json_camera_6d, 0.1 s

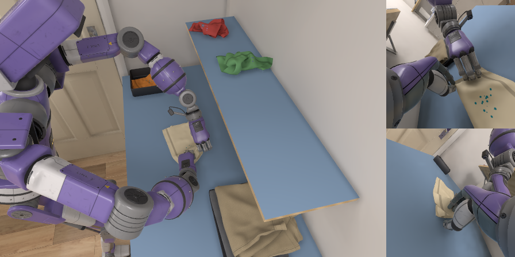R -16 156 1066, 23 25 94, -22 -93 30, 35, tips 15 22 124, 21 72 126, 4 72 125, -12 72 122. L 35 80 1056, 21 62 76, -29 -70 65, 0, tips 16 -41 124, 21 -53 123, 4 -55 125, -13 -61 122. Base. Camera 1700, -3 -65 -76
{"right": {"position": [-0.016, 0.156, 1.066], "rotation": [-0.949, 0.275, 0.153, -0.219, -0.927, 0.303], "gripper": 0.035, "thumb": [0.015, 0.022, 0.124], "index": [0.021, 0.072, 0.126], "middle": [0.004, 0.072, 0.125], "ring": [-0.012, 0.072, 0.122]}, "left": {"position": [0.035, 0.080, 1.056], "rotation": [-0.933, 0.359, -0.034, -0.294, -0.701, 0.650], "gripper": 0.000, "thumb": [0.016, -0.041, 0.124], "index": [0.021, -0.053, 0.123], "middle": [0.004, -0.055, 0.125], "ring": [-0.013, -0.061, 0.122]}, "base": [0.000, 0.000, 0.000]}

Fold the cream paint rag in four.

{"right": {"position": [-0.014, 0.155, 1.069], "rotation": [-0.945, 0.278, 0.172, -0.218, -0.927, 0.304], "gripper": 0.035, "thumb": [0.015, 0.022, 0.124], "index": [0.021, 0.072, 0.126], "middle": [0.004, 0.072, 0.125], "ring": [-0.012, 0.071, 0.122]}, "left": {"position": [0.035, 0.079, 1.054], "rotation": [-0.933, 0.358, -0.034, -0.293, -0.701, 0.650], "gripper": 0.000, "thumb": [0.018, -0.050, 0.120], "index": [0.020, -0.042, 0.117], "middle": [0.004, -0.055, 0.125], "ring": [-0.013, -0.061, 0.122]}, "base": [0.000, 0.000, 0.000]}
